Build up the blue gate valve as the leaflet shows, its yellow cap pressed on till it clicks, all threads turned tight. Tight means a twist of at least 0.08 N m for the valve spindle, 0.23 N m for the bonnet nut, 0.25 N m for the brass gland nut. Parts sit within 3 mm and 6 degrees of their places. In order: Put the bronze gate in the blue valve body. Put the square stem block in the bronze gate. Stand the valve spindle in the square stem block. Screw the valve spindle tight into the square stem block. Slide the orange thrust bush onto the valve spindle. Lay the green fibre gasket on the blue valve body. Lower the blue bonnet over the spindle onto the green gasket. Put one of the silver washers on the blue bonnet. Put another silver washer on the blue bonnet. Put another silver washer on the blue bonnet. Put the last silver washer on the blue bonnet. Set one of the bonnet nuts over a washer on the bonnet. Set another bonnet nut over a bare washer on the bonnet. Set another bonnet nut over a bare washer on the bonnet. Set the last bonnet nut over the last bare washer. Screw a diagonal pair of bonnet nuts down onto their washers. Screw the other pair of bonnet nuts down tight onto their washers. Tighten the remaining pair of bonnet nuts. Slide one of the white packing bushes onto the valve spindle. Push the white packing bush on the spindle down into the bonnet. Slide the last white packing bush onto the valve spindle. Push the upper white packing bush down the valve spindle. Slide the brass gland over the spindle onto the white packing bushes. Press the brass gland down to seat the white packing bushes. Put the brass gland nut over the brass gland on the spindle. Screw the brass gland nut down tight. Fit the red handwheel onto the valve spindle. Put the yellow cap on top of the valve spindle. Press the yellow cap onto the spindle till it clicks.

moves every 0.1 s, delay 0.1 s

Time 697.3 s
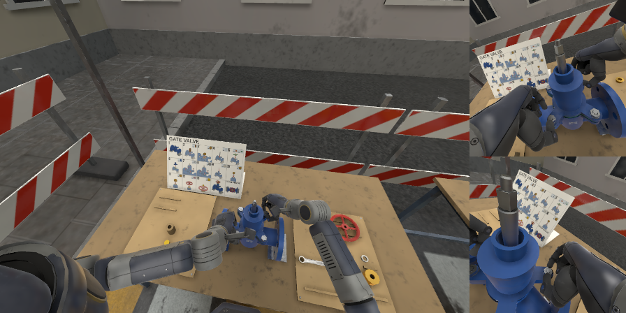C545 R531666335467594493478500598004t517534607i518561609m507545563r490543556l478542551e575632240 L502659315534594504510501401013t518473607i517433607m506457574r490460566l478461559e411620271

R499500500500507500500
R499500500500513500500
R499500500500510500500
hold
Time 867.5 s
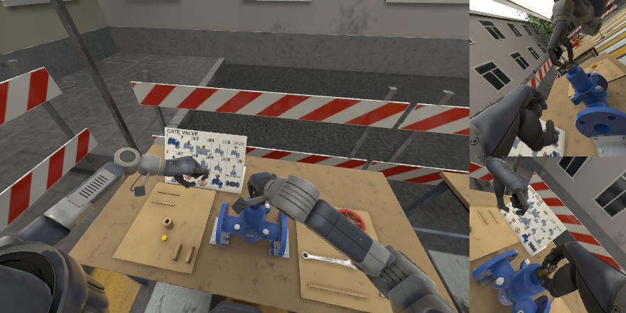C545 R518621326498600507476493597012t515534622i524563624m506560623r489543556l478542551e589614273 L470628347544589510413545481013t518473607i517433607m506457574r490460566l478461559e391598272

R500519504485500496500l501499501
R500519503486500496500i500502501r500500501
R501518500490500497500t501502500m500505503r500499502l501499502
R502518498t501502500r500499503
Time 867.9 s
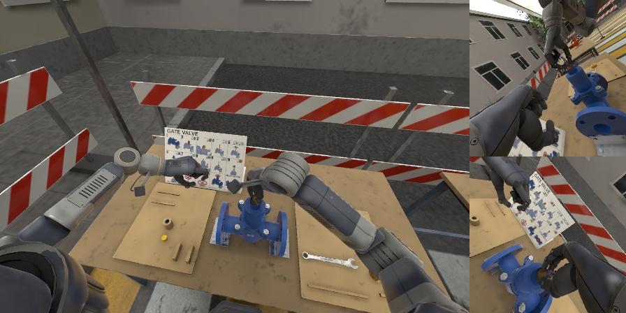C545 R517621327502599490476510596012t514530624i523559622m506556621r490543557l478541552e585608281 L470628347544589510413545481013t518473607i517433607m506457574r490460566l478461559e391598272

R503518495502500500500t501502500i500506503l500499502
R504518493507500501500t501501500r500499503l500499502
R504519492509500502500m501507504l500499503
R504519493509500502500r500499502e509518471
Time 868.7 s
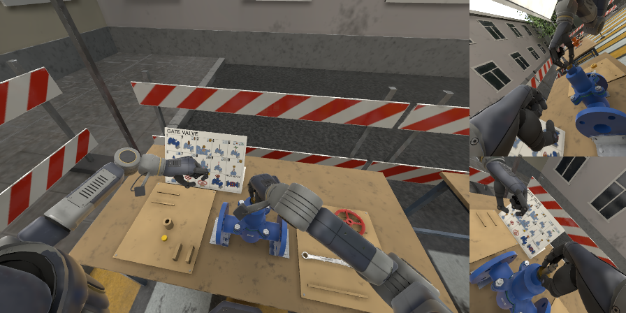C545 R518622325496599515476484596012t515537622i524565625m506563623r490541563l479540557e590616269 L470628347544589510413546481013t518473607i517433607m506457574r490460566l478461559e391598272

R501519502492500498500t501496501i500499499m500499501
R500519504487500497500
R500519505486500496500t501498501i500498500r500501499l501500499
R500519504485500496500t501505499i500497500m500498501
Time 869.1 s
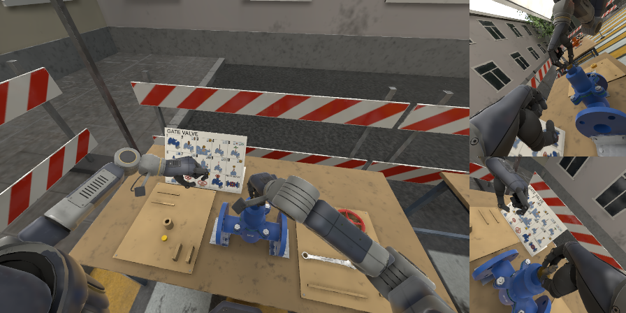C545 R518622326498600507475493597013t515534622i523563624m506560622r490541560l478540555e589614272 L470628347544589510413545481013t518473607i517433607m506457574r490460566l478461559e391598272

R500519503485501496500t502515496i499494499m500496500
R501519502486500496500t503520494i499493499m500495500r500501498l500501498
R501518500490500497500t503518495i499496500m500497501
R502518498495500498500t502514496i499499501m500501502r500501497l500501498
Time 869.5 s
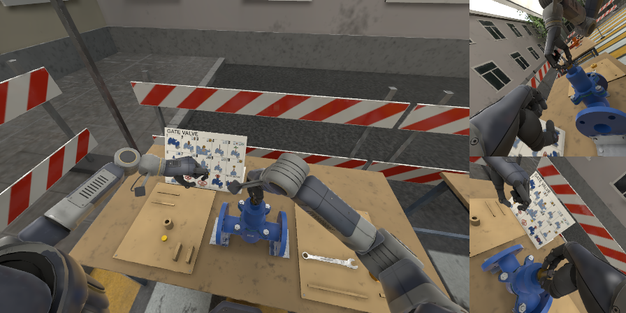C545 R517622327502599490476510596011t514530624i523559622m506555621r490542558l478541553e586609280 L470629347544589510413545481013t518473607i517433607m506457574r490460566l478461559e391598272

R503518495502500500500t502511498i500502502m500504503
R504518493507500501500t502508498i500504502m500505503l500500499
R504519492509500501500t501505499i500504502m500506503
R504520493509500502500t501502500i500503502r500500501
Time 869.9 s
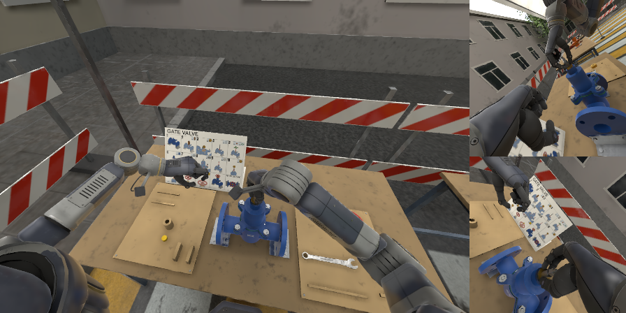C545 R518622327500600499475501597012t514532623i523561623m506557622r490543556l478541552e587610278 L470628347545589510413546481013t518473607i517433607m506457574r490460566l478461559e391598272

R504520493509500502500t501500501i500502501m500504503r500499502l501499502e508519469
R503520494508500502500t501498501i500502501r500499503l501499503
R502520497504500501500r500499503
R501519499498500499500t501497502r500499503l500500502
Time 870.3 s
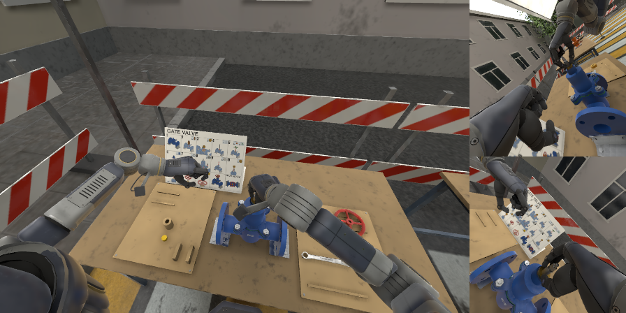C545 R518622325496599515476484596012t515536622i523565625m506562623r490542559l479540554e590616269 L470628347544589510413545481013t518473607i517433607m506457574r490460566l478461559e391598272

R501519502492500498500t501500501i500497499m500498501r500500501
R500519504488500497500t501502500i500495499m500496500r500501498l500500499
R500519505486500496500i500496499l500501498
R500520505485500496500t501502500i500498500m500499502r500501497
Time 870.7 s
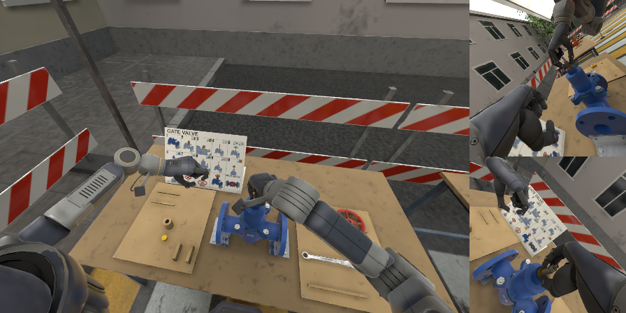C545 R518622326498600507475493597012t514534623i523563624m506560622r490542559l478540554e589615272 L470628347544589510413545481013t518473607i517433607m506457574r490460566l478461559e391598272

R500520504485500496500l500501498
R501519503486500496500i500501501r499501498
R501519500490500497500t501504499m501504503
Rt501504499i500504502r500500501l501499500
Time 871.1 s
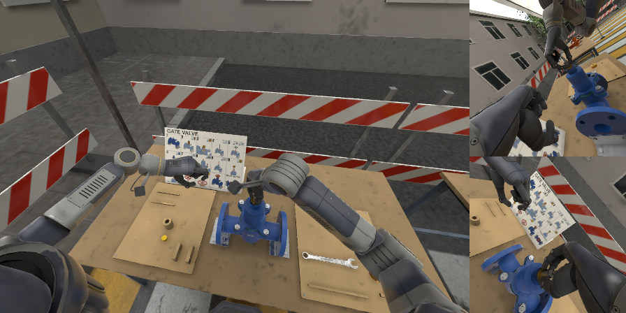C545 R517622327502600490475510596012t514530624i523558622m505555621r490543557l478542552e585609280 L470628347544589510413545481013t518473607i517433607m506457574r490460566l478461559e391598272

R503518495501500500500t501503500i500506503m501507504r500499502l501499502
R504518493506500501500r500499503
R504519492507500501500t501502500r500499503l500499503
R504519493507501502500m500506504r500499503
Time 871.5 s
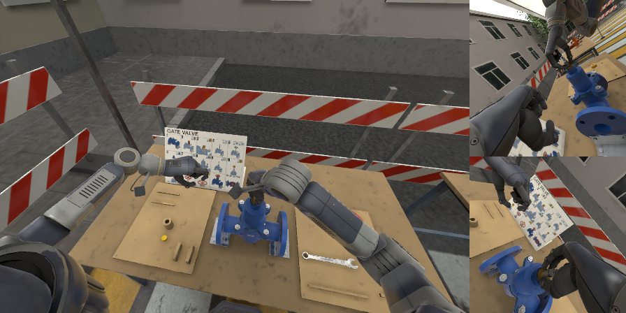C545 R518622327501600498475502597012t514532623i523560624m506557621r490542559l478541554e586610278 L470628347545589510413546481013t518473607i517433607m506457574r490460566l478461559e391598272

R503520494508500502500l501499502e508517472
R503520494507500501500r500499502
R502520496503500501500t501500501i500501500m500502502r500500501
R502519499499500500500t501501501i500498500m500499502r500500499l500501499
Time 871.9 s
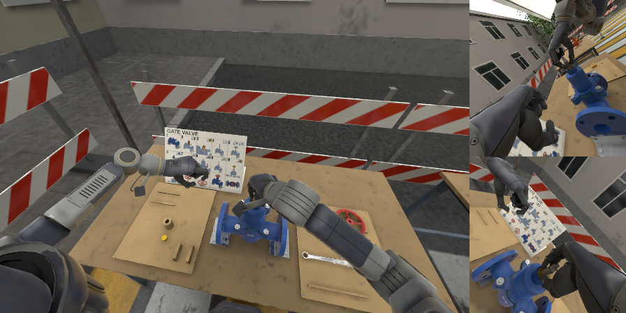C545 R518622325497599512476488596012t514535622i523564625m506561623r490541562l479539556e589615271 L470628347544589510413546481013t518473607i517433607m506457574r490460566l478461559e391598272

Rt501503500i500497499m500498501r500500497l500501498
R501519500t502505499i500495499m500497500r500500497
Rt501503500i500496499m500497501r500501497l500501498
Ri499497499m500498501r500501497l500501498
Rl500501498
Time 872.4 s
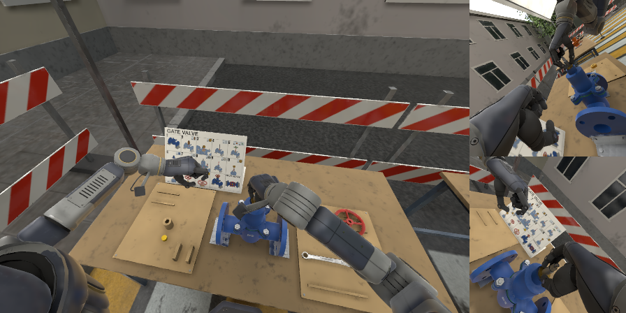C545 R518622325497599513476487596012t514536622i524564625m506562623r490541559l478540554e589616270 L470628347544589510413545481013t518473607i517433607m506457574r490460566l478461559e391598272

Rt501502500r500501498l500501498
Rt501503500
Rt502504500m500497501
hold
R501515501496500499500t501500501i500499500m500500501r500500502l501499501
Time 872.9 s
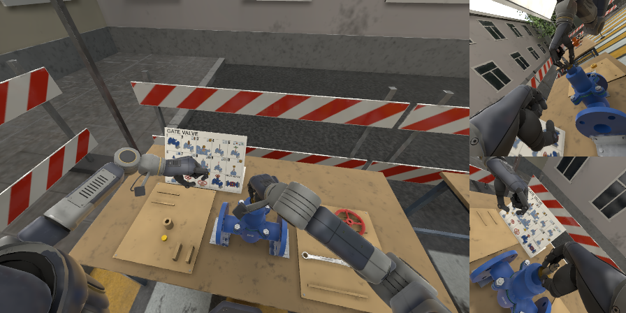C545 R518622325497599513476487596012t514536622i523564625m506562623r490543556l478542551e589616270 L470628347544589510413545481013t518473607i517433607m506457574r490460566l478461559e391598272

R501511502494500498500t501492502i500503501m500505502r500498506l501499503
R501507502493500498500t501487502i500507501m500509502r500498505l501498507
R501503501494501498500t501486502i500508501m501511503r500499507
R501499501495500499500t500485502i500507500m501512503l500499504
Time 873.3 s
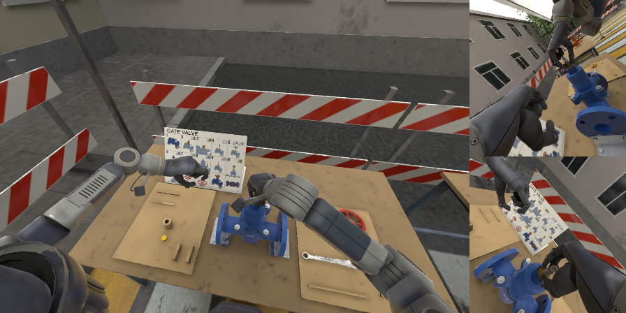C545 R518622325499600506475494597018t515532623i523568625m506563622r490541562l479540556e588614272 L470628346544589509413545481013t518473607i517433607m506457574r490460566l478461559e391598271

R501496500495500499500t500488501i500502500m501512504r500500502l500499502
R500493499497499499500t500498500m500506502r500500501
R500491498500498500500t500502500m500499500l500500501
R501489498500495500500r500500501
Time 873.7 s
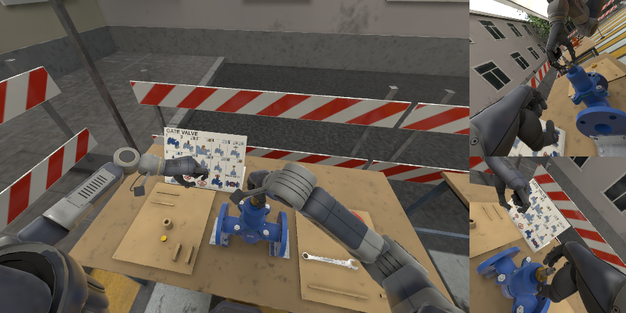C545 R518620325500600500475500597039t515519624i523572625m507575626r490540565l479539559e587611276 L470628346544589509413545481013t518473607i517433607m506457574r490460566l478461559e390597271

R501487499500493500500m500497499
R501488499500493500500t500501500
R501488499500494500500
R501483499500493501500
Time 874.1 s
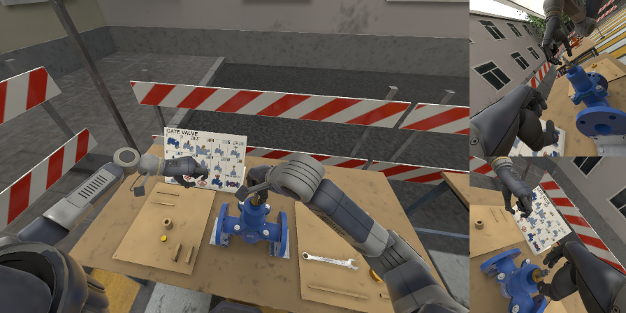C545 R518614325501600500465500594035t515522624i523572625m507572625r490541566l479539560e588608278 L470628346544589509413545481013t518473607i517433607m506457574r490460566l478461559e390597271

R500478499500491501500
R500477499500490500500
R501479499500491500500e504485510
R501487499500495500500e504489506
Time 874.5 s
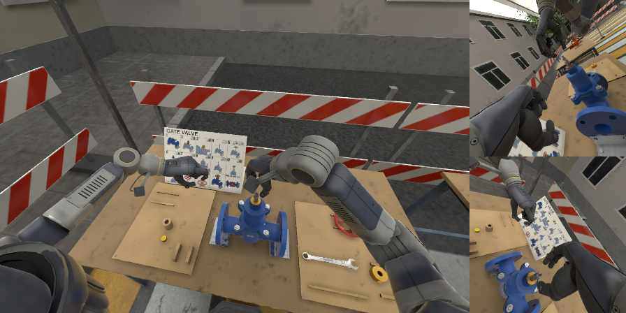C545 R518605325500600500453500588035t515522624i523572625m507572625r490541566l479539560e588603282 L470628346544589509413545481013t518473607i517433607m506457574r490460566l478461559e390597271

R501494499500498500500
R501498498500499500500
hold
hold
hold
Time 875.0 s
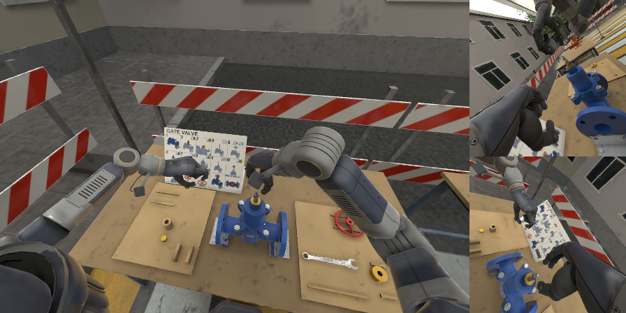C545 R518602325500600500450500586035t515522624i523572625m507572625r490541566l479539560e589600284 L470628346544589509413545481013t518473607i517433607m506457574r490460566l478461559e390598271

hold
R509505496500499500500t500491500i500508500m500509500
R519510493500498500500t500484500i500515500m500516500
R530516490500496500500
R538520487500495500500
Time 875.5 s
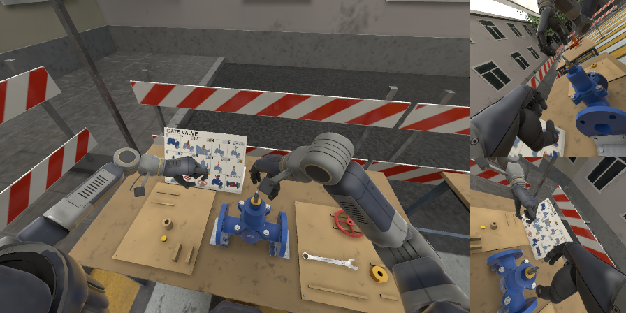C545 R524606323501600500448500585057t515511625i523583626m507583625r490541566l479539560e592603280 L470628346544589509413545481013t518473607i517433607m506457574r490460566l478461559e390598270

R541522486500495500500
R542523486500494500500
R543524486500494500500e508522446
R544524486500494500500e502518448
